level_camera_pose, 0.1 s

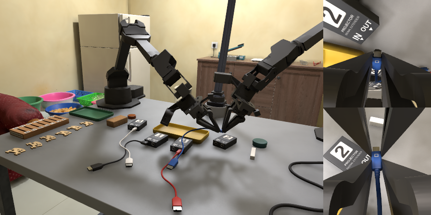R 165 277 693, 66 73 -16, -14 -9 -99, 10. L 189 271 690, -49 87 3, -16 -5 -99, 10. Camera 1122, 0 29 96, 100 -1 0
R541569423566573484486491401010 L547568422451587503484495401010

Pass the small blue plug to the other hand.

R541569423566573484486491401005 L547568422451587503484494401050
